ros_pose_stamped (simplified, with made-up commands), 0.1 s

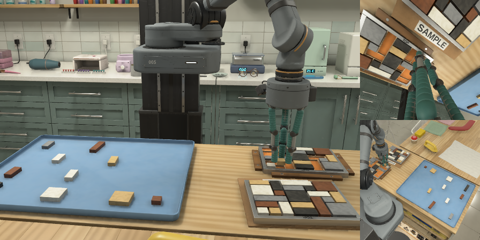R 457 369 44, 0 0 -100, 99 -16 0, 23. Base. Camera 1324 215 406, -95 -12 -30, -12 99 0
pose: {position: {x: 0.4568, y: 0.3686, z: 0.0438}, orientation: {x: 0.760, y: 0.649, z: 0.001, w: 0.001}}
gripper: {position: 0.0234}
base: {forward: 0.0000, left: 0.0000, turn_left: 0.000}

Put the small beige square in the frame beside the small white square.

pose: {position: {x: 0.4568, y: 0.3686, z: 0.0418}, orientation: {x: 0.760, y: 0.650, z: 0.001, w: 0.001}}
gripper: {position: 0.0000}
base: {forward: 0.0000, left: 0.0001, turn_left: 0.000}
